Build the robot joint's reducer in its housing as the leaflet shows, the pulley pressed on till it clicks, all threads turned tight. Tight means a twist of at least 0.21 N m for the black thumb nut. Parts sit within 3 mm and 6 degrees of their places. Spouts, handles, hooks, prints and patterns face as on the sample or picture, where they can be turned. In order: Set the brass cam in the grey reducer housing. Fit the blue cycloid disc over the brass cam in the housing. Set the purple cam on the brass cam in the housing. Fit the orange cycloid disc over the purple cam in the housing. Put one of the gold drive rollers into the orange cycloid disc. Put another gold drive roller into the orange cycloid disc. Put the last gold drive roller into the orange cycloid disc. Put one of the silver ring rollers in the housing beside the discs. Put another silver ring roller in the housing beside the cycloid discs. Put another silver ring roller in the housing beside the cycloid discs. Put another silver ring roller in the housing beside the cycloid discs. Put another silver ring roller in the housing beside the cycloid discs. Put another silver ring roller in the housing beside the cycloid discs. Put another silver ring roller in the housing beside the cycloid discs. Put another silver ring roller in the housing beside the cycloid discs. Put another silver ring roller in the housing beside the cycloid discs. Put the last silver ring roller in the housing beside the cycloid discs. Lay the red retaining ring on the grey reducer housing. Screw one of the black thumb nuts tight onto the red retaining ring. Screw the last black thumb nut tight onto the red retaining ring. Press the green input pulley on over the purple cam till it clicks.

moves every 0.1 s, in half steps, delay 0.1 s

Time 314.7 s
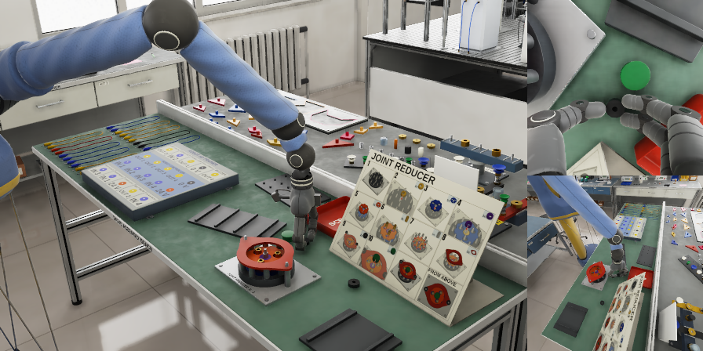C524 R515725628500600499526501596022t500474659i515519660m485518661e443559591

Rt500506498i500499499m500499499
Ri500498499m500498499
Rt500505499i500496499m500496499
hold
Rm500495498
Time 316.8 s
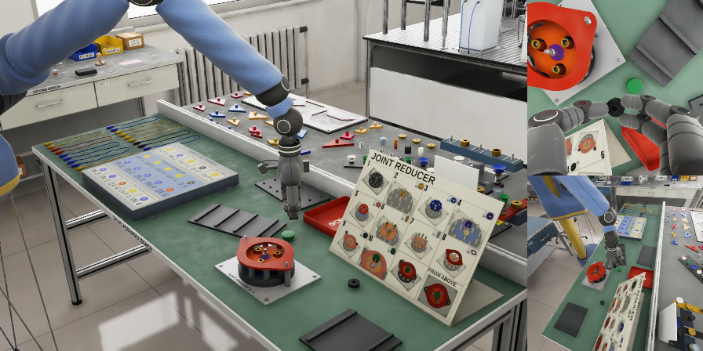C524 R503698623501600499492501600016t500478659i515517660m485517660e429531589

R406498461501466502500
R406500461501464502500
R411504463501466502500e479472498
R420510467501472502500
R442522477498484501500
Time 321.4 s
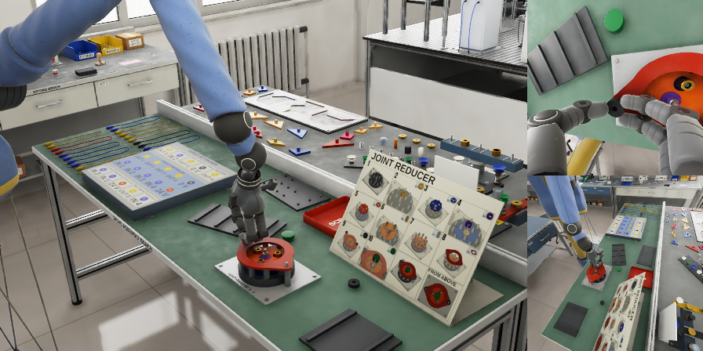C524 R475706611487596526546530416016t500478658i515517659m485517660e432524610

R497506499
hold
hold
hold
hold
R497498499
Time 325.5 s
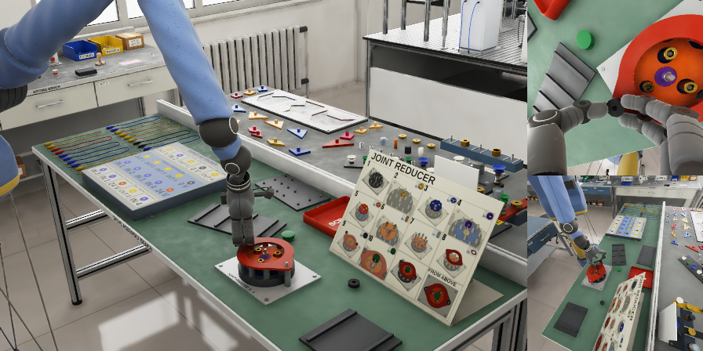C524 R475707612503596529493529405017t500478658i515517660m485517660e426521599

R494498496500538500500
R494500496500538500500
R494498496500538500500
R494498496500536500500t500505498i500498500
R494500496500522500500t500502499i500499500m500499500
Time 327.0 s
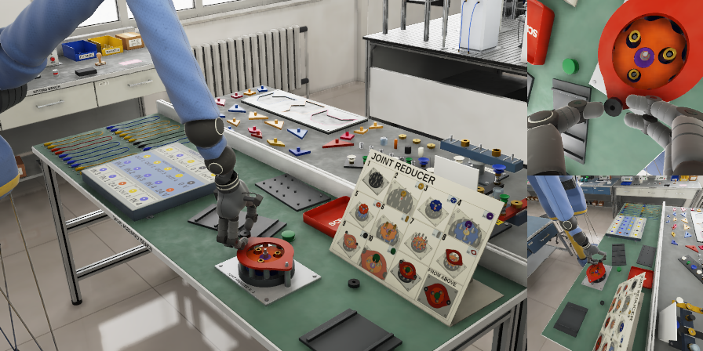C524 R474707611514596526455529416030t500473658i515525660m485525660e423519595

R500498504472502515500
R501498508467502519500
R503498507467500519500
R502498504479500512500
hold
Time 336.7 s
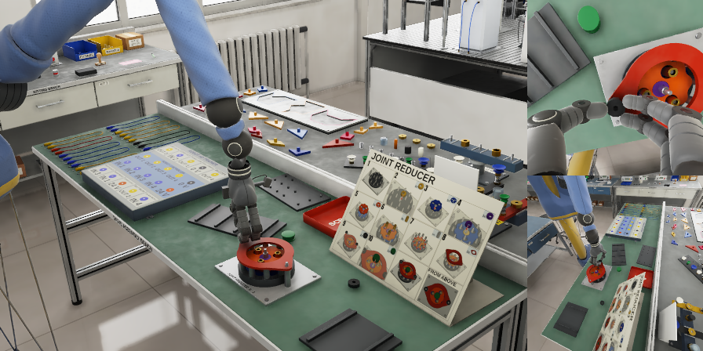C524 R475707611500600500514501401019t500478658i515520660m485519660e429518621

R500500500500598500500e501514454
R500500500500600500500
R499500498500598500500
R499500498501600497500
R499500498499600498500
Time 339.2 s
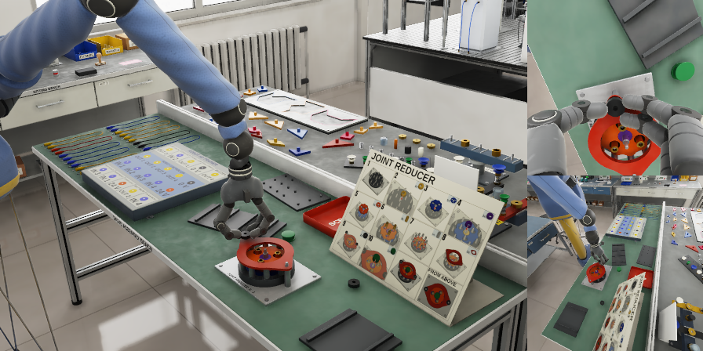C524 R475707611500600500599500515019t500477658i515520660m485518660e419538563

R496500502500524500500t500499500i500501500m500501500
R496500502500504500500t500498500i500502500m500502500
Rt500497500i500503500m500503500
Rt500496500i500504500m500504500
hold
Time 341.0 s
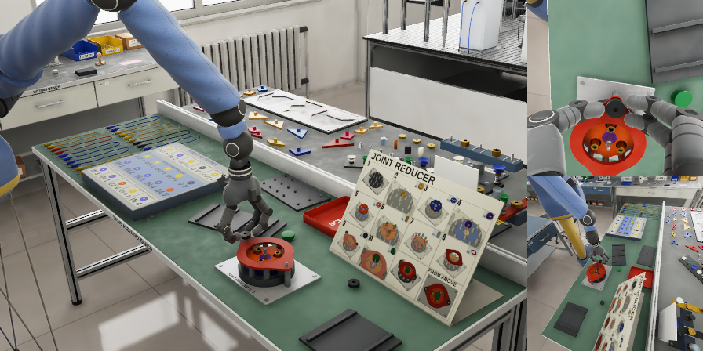C524 R475708611499600500560500580030t500473659i515525660m485525660e421532572

R498496501499400498500e516482546
R498496501499400498500
R498498501498402501500
R500498500500400500500
R500498500500400500500
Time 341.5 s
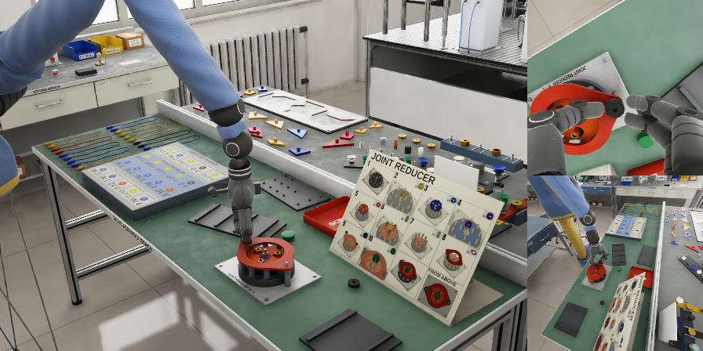C524 R475708612500600499470501595030t500473659i515525660m485525660e423526584

R497496499500400500500
R496496500500402500500
R496496500500402500500
R497498499500402500500
R498498501500400500500
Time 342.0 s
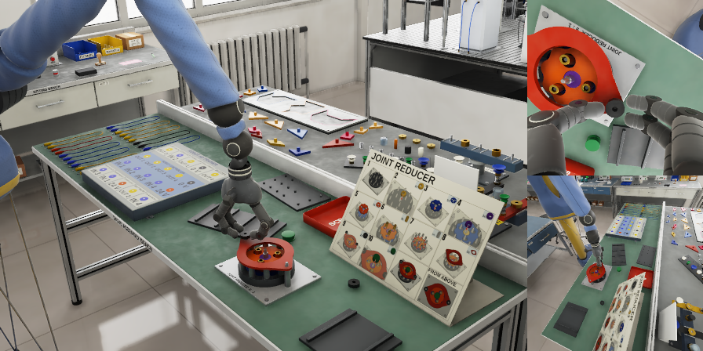C524 R475708612500600500408500540030t500473659i515525660m485525660e425522593

R498496501500400500500
R497496499500400500500
R497496497500400500500e515500550
R497498497500400500500
R497498499500402500500
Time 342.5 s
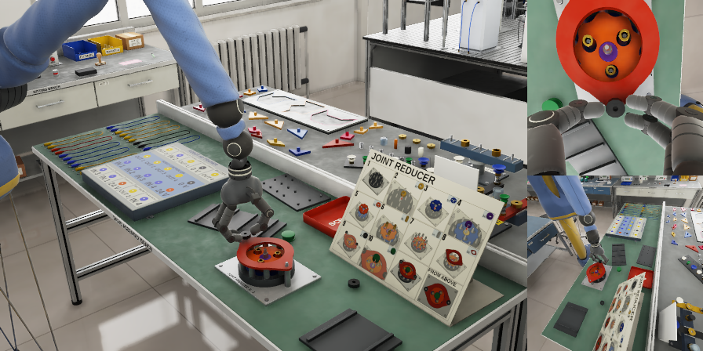C524 R475708612500600500419500441030t500473659i515525660m485525660e428519609

R497496499500400500500
R497496497500400500500
R497496497502400499500
R497496497502400499500e515510550
R497496497500402500500
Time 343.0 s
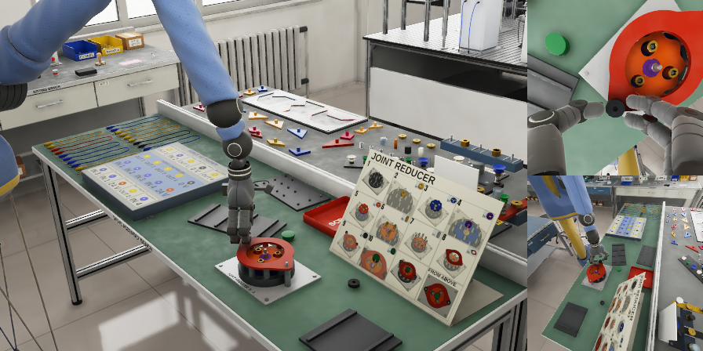C524 R475708611500600500501500400030t500473659i515525660m485525660e430518622

R497496499500400500500
R497496499500400500500t500505500i500495500m500495500
R497496497500400500500
R497496497500414500500t500505500i500495500m500495500
R497496499t500498500i500495500m500495500
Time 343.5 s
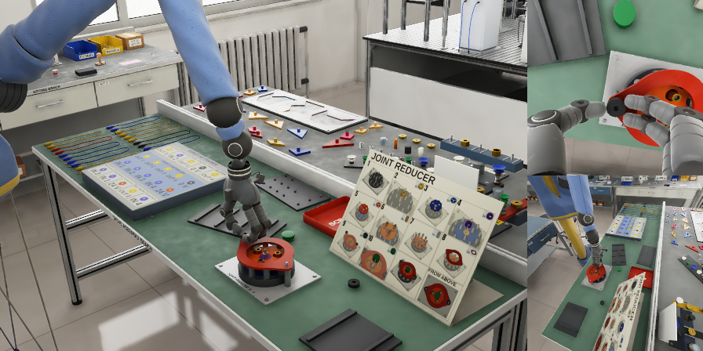C524 R474708611500600500576500435023t500476659i515522660m485522660e432519634

R497498499500506500500i500500499m500495500
R497498499502554499500t500499499i500499499m500500499
R497498499502588499500t500504498i500497498m500498498
R497498499500600500500t500507497i500495498m500496497e500506450
R497498499500598500500t500508497i500494498m500495498
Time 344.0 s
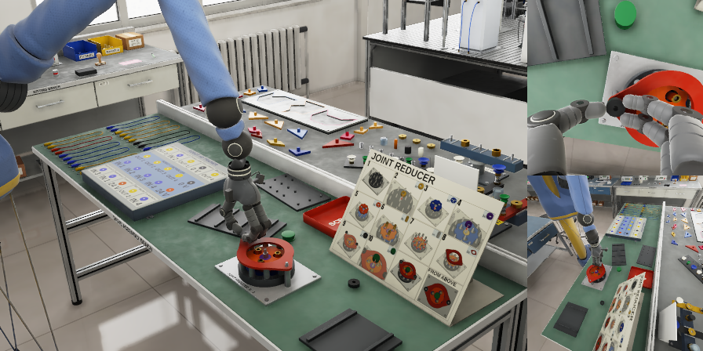C524 R475708611500600501556501417021t500476658i515520660m485518659e431519628

R498498501500598500500
R498498501500600500500i500493497m500495498
R498498501500598500500
R498500501502600499500e502512451
R499500498501598497500
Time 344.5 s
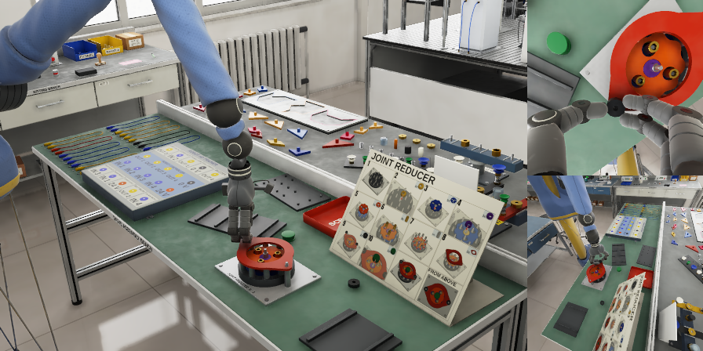C524 R475708612500600500466500406019t500477658i515520660m485518659e428518614

R499500498500598500500
R499500498500598500500
R499500498500600500500
R499500498500598500500
R497500499500598500500
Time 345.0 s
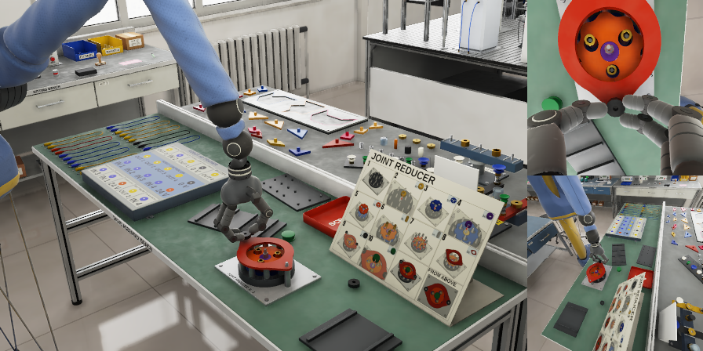C524 R475708612500600500404500472019t500477658i515520660m485518659e426520600

R497500499499600498500e499522459
R497500499501600497500
R497498499502600499500
R497498497500600500500
R497498497500598500500
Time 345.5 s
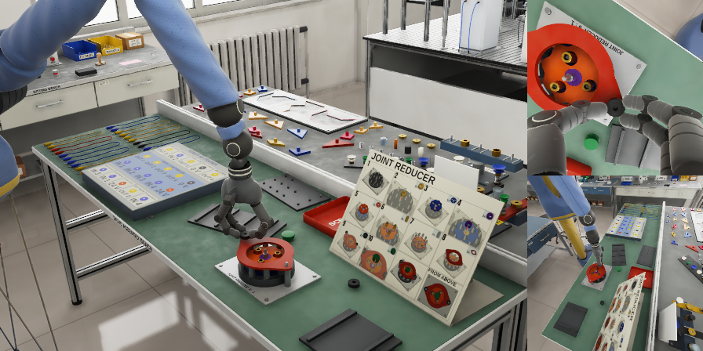C524 R475708612500600500421500561019t500477658i515520660m485518659e424524588

R495498498500600500500e502526464
R495498498500598500500
R496498500500598500500
R496498500500598500500
R496498500500598500500
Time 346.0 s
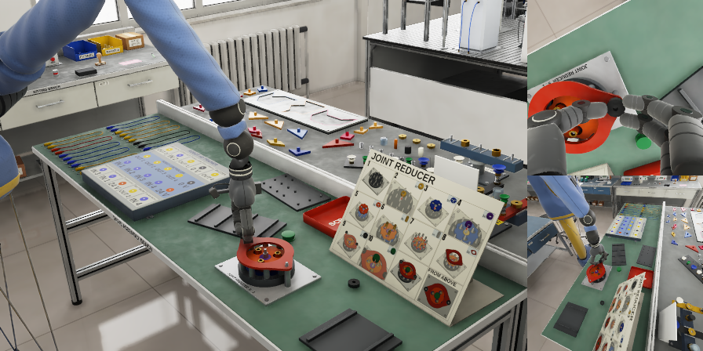C524 R475708611499600500503500600019t500477658i515520660m485518660e422529577

R496498500499598498500
R496498500499600498500
R496498500500598500500
R496500500502600499500
R496500502502600499500e502528475
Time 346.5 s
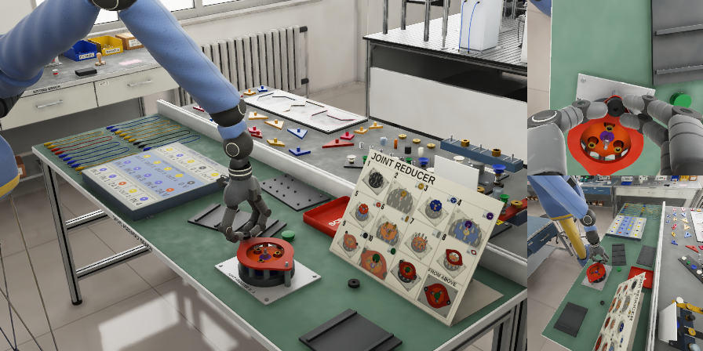C524 R475708611500600500582500557019t500477658i515520660m485518660e419535567

R496500502500598500500
R496500502500578500500t500503499i500496498m500497499
R496500502500540500500t500501500i500499500m500499500
Rt500499500i500501500m500501500
Rt500497500i500503500m500503500
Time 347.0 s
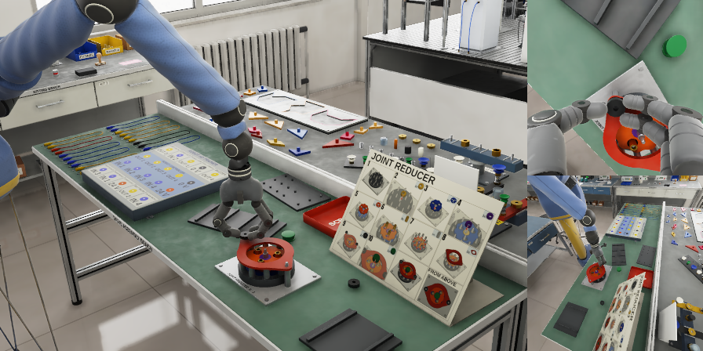C524 R475708611500600500600500496020t500477658i515521660m485518660e419538563

Rt500496500i500504500m500504500
R500498500
R500496500
Rm500503500
hold
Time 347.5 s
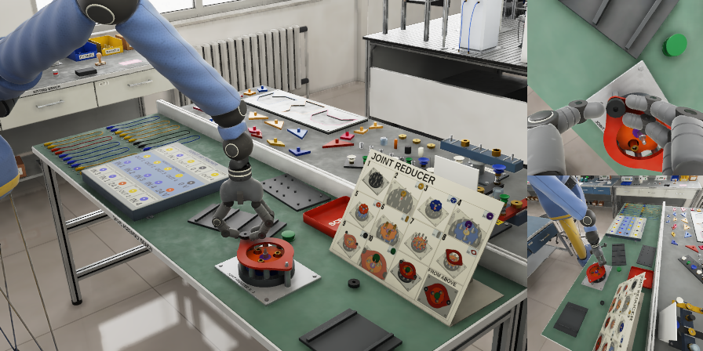C524 R475708611500600500600500496029t500473658i515525660m485524660e419539563

hold
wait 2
R498496501500458500500
R498496501500416500500
R498496501500402500500
R497498499500402500500
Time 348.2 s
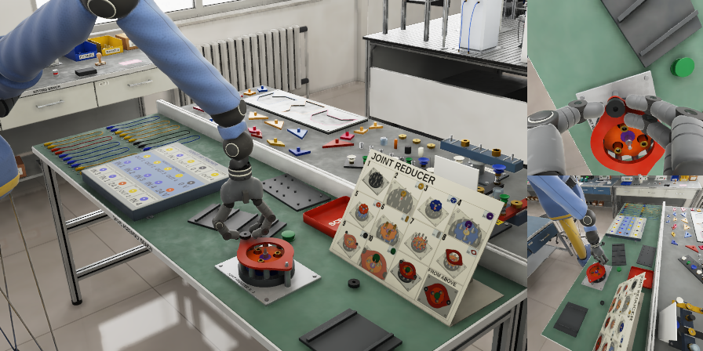C524 R475708611500600500590500544030t500473658i515525660m485525660e420535567

R497498499500398500500
R498498501500400500500
R498496501500400500500
R498496501500402500500
R498496501499400498500
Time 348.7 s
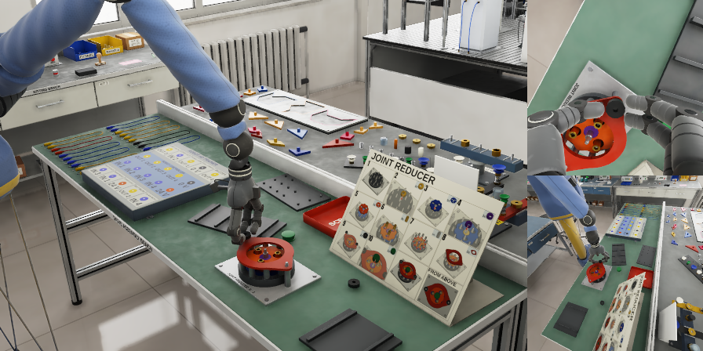C524 R475708611499600500526500597030t500473658i515525660m485525660e421530575

R498498501499400498500
R498498501500402500500
R499498498500400500500
R499496498500400500500
R497496499498400501500
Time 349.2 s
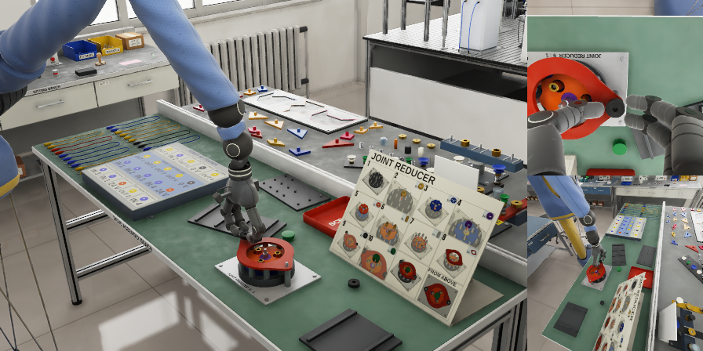C524 R475708611500600500429500571030t500473658i515525660m485525660e424524587

R496498502500402500500
R496498502500402500500e517496547
R497496499500400500500
R497496499500400500500
R497496499500400500500
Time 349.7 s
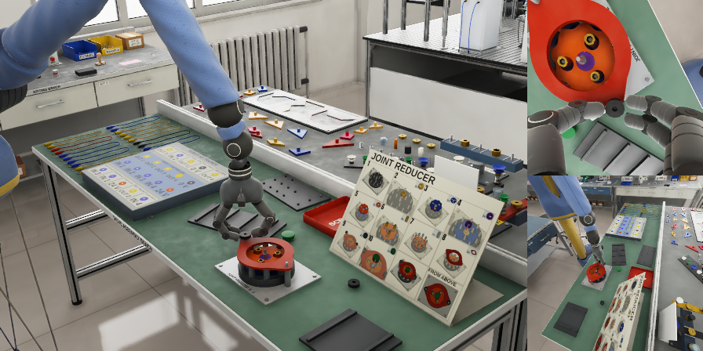C524 R475708612500600500401500484030t500473658i515525660m485525660e426521600

R497498499500402500500
R497498499500402500500
R497496497500400500500
R497496497502402499500e515504548
R497496497502402499500
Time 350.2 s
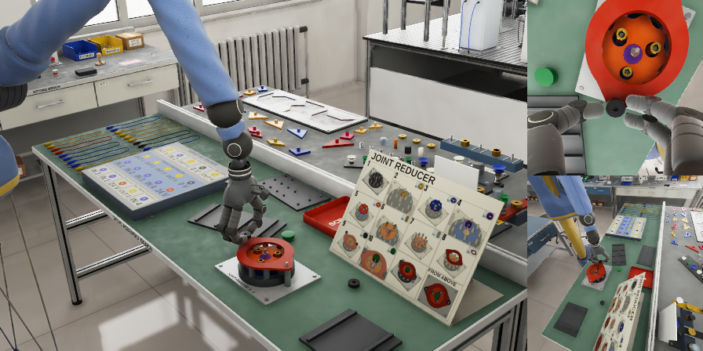C524 R475708612500600500456500410030t500473658i515525660m485525660e429519614

R497496497500402500500
R497496499500400500500
R497496499500400500500
R497496497500400500500
R497496497500402500500t500506500i500495500m500495500
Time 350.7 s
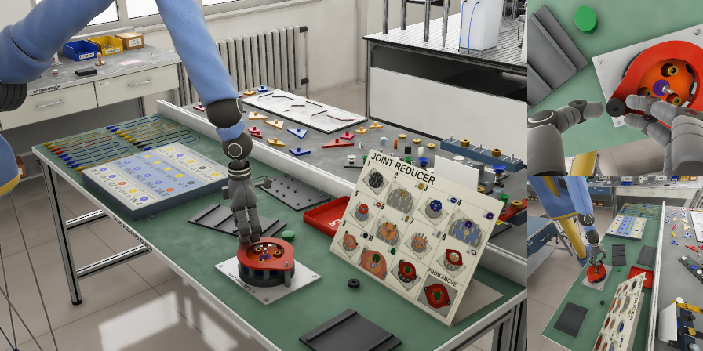C524 R474708611500600500547500412030t500473658i515525660m485525660e431519628

R497496499500402500500
R497496499500414500500i500495500m500495500
Rt500498500i500499500m500495500
R497498497500506500500t500498500m500500501
R497498499502554499500t500501499i500497499m500499499e505508472
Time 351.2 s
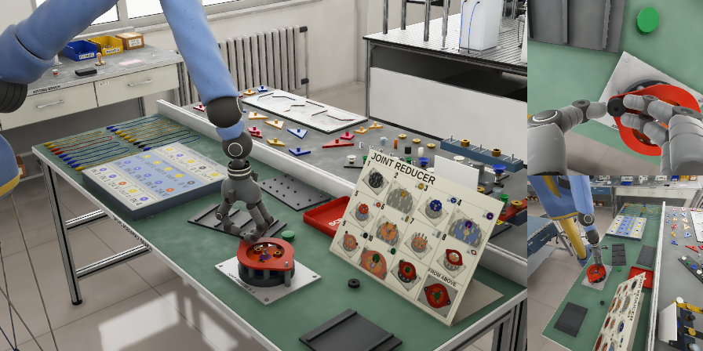C524 R475708611500600500585500447022t500476658i515521660m485519660e432520635

R497498499502586499500t500505498i500495498m500497498
R497498499500600500500t500506497i500494497m500496497
R497498499500600500500t500506498m500496498
R498498501500598500500
R498498501500600500500t500506498i500493497m500495498
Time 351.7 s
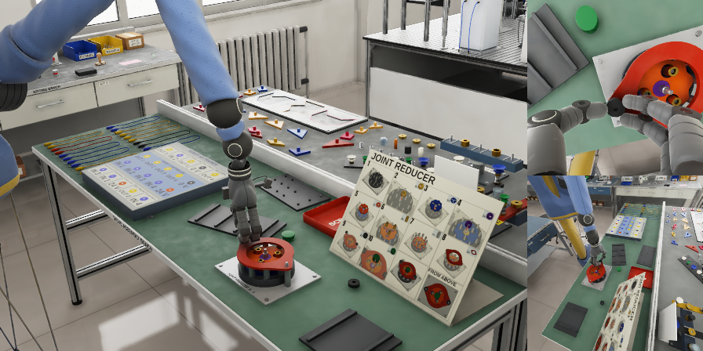C524 R475708611500600500521500402019t500477657i515520660m485519659e430519625

R498498501501598497500e501512452
R497500499501598497500
R497500499500598500500
R499500498500598500500
R499500498500600500500
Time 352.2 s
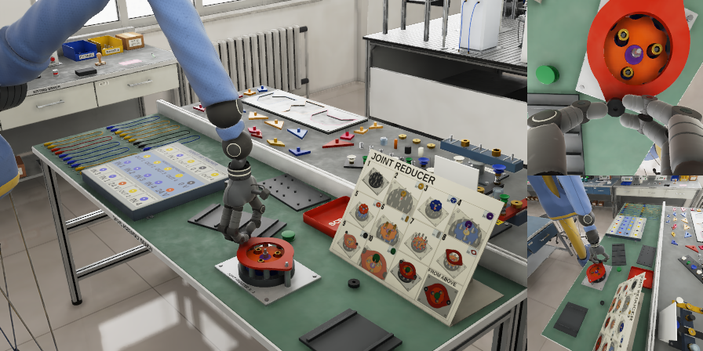C524 R475708612500600500427500431019t500478658i515520660m485519659e428519608

R497500499500600500500
R497500499500600500500e500520456
R497500499502598499500
R497500499500598500500
R497500499500600500500
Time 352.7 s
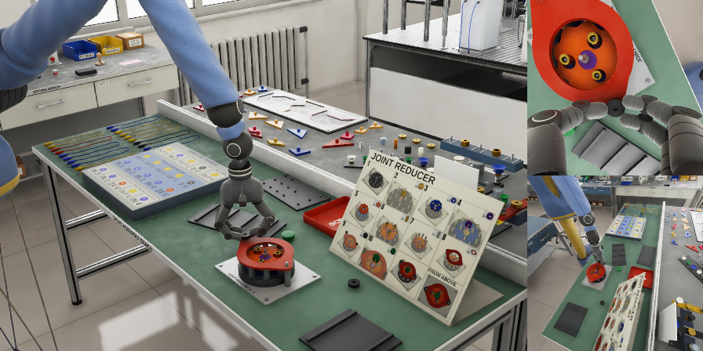C524 R475708612500600500402500518019t500477658i515520660m485518659e425522595

R497500499499600498500
R497498497499600498500e501524462
R497498497500598500500
R496500500502598499500
R496498500502598499500
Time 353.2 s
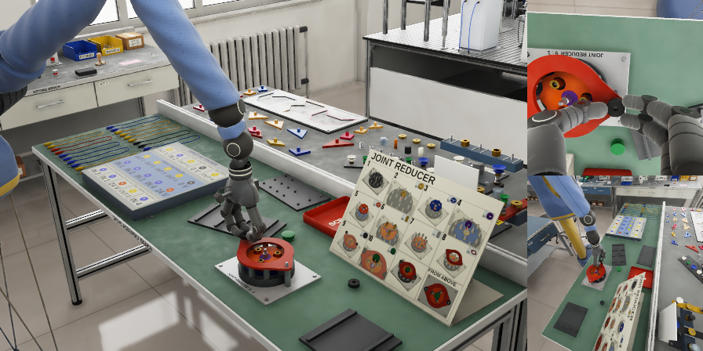C524 R475708611500600500457500590019t500477658i515520660m485518659e423526583

R496498500500598500500
R496498500500600500500
R496498500500598500500
R496498500500598500500e502528471
R496498500500600500500
